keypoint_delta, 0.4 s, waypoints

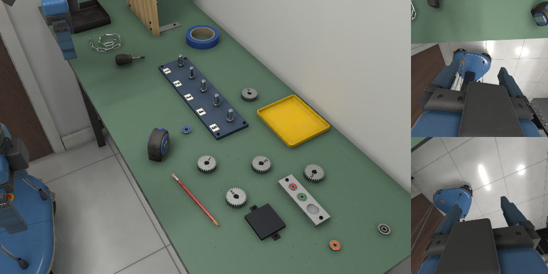R -303 513 335, 0 100 0, 30 0 -95, 94. L -324 506 766, 0 100 0, 30 0 -95, 94. Base. Camera 730, 0 74 67, 100 0 0

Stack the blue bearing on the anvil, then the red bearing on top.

R503501500498501500498501500 L503501500499501500499501500 B535477529
